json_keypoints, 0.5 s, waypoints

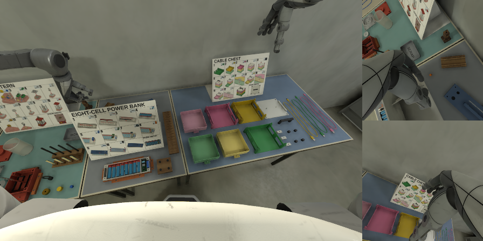R 630 -292 555, 0 0 -100, 100 0 0, 104, tips 9 -10 133, 25 112 135, 6 113 135, -11 113 131. L 643 501 252, 20 -51 -84, 22 -81 54, 7, tips 17 -34 122, 18 -68 124, 7 -47 80, -11 -43 71. Base. Camera 128 2 784, 57 1 -82, 1 -100 0
{"right": {"points": [630.3, -292.2, 674.7, 568.2, -292.2, 554.8, 691.9, -292.2, 554.6], "thumb": [8.8, -10.0, 133.1], "index": [24.9, 112.3, 134.9], "middle": [6.5, 112.7, 135.3], "ring": [-11.4, 113.1, 131.3]}, "left": {"points": [619.3, 562.3, 352.6, 645.8, 489.9, 259.6, 639.7, 512.1, 244.7], "thumb": [16.9, -33.8, 122.1], "index": [18.3, -67.8, 124.0], "middle": [6.5, -47.0, 79.8], "ring": [-10.6, -43.1, 71.4]}, "base": [0.0, 0.0, 0.000]}

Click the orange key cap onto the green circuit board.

{"right": {"points": [630.8, -293.2, 674.3, 568.5, -293.1, 554.5, 692.2, -293.0, 554.1], "thumb": [8.8, -9.9, 133.1], "middle": [6.5, 112.7, 135.4]}, "left": {"points": [623.7, 515.7, 176.9, 627.4, 502.1, 57.0, 621.2, 529.1, 56.9], "thumb": [16.7, -33.5, 122.2], "index": [18.1, -67.0, 123.7], "middle": [6.5, -46.6, 80.7], "ring": [-10.6, -42.9, 71.7]}, "base": [0.0, 0.1, 0.000]}
